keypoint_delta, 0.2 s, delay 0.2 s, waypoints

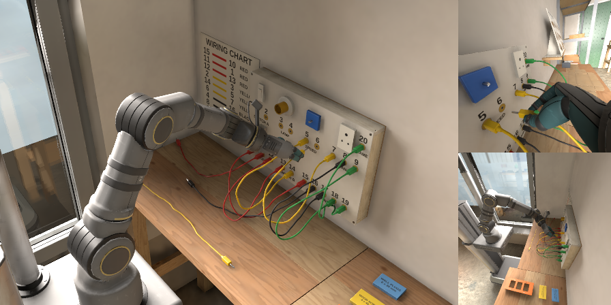R 177 725 1043, 59 62 52, 66 0 -75, 1, tips 13 29 104, 13 48 106, 6 38 53. Base. Camera 993, 0 57 82, 100 0 0

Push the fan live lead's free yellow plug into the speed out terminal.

R517504520509501492502501498t502519493i504482492m500500500 B500500500
